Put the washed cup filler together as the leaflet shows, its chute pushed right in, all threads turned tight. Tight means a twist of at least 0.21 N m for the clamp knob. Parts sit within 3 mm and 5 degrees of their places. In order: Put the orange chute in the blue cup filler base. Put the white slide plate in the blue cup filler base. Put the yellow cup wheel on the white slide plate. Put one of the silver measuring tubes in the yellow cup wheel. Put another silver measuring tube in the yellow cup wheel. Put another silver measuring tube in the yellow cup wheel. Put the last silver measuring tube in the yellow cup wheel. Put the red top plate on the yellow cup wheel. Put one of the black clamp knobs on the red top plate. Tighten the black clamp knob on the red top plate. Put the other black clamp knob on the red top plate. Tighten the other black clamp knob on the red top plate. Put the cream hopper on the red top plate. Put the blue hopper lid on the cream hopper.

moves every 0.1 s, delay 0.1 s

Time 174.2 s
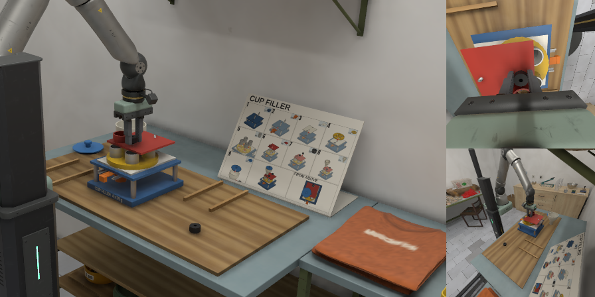C521 R444656666500600499427500432028e396531628

R498501499500548500510
R500501499500509500508
R502501500500467500500
R503500501500449500500
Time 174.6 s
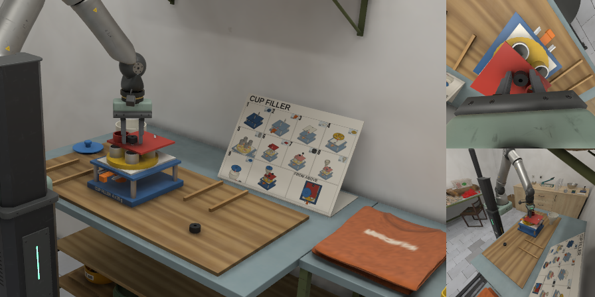C521 R443656666500600499402500478036e393531631

R502500502500446500500
R502500502500446500500
R501500502500446500500
R501500503501446500500
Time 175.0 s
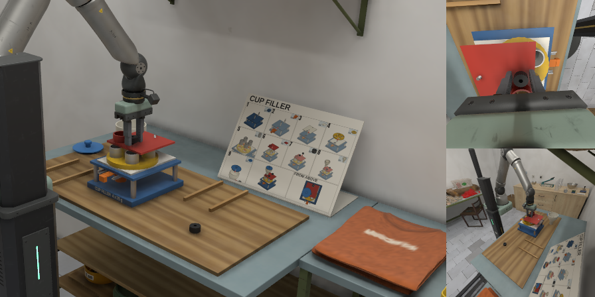C521 R445656666500600499448499414036e398531626

R500500503501450500500
R500500501500469500500
R500500500500494500464
R500500499500522500500
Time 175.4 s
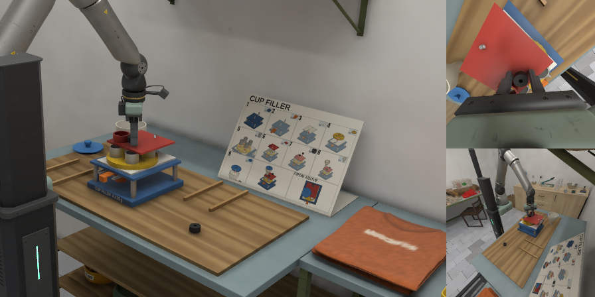C521 R445656667501600500514500401036e402531623

R500500498500544500500
R499500498500553500500
R499500498500554500500
R498500498500554500500
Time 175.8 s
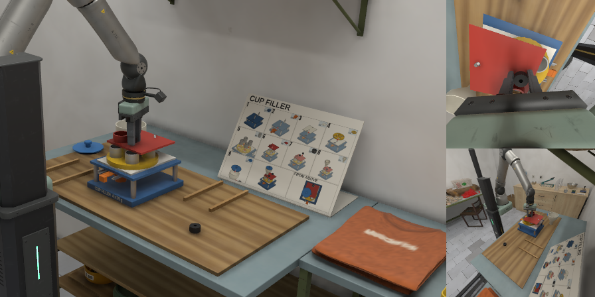C521 R445656666500600500460500408028e399531626

R498500498500554500500
R498500499500554500500
R498500499500547500510
R500500500500508500508
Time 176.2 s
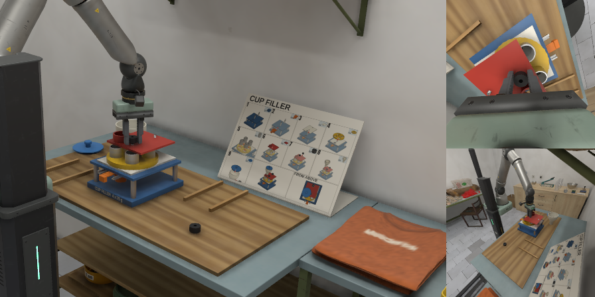C521 R444656666500600499405500468028e394531630

R501500500500467500500
R502500501500449500500
R502500502500445500500
R502500502500445500500
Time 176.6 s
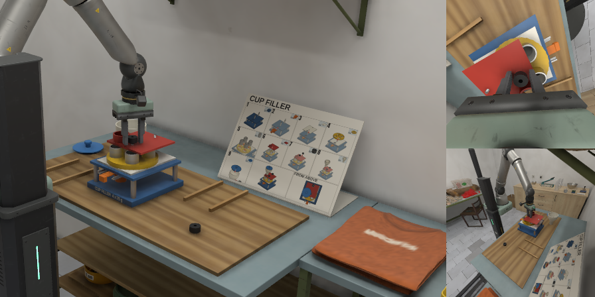C521 R444656666500600499418500443036e395531629

R502500502500446500500
R501500502500446500500
R500500503500450500500
R500500502500470500500
